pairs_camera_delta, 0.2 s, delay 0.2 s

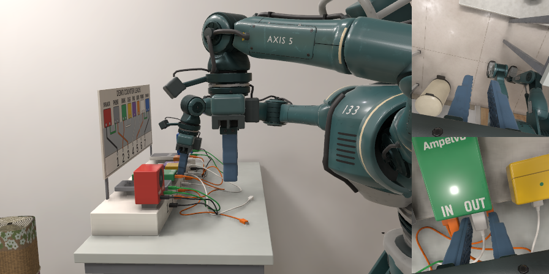R -76 107 1360, -17 97 16, 9 -14 99, 23. L 39 53 677, 3 99 14, 9 -15 99, 22. Base. Camera 392, -3 -99 -14

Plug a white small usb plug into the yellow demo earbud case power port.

R: position x=+3 y=-16 z=-3 rotation rx=+0.0 ry=+0.5 rz=+0.0 | L: position x=+0 y=+0 z=+0 | base forward=+0 left=+0 turn_left=+0.0
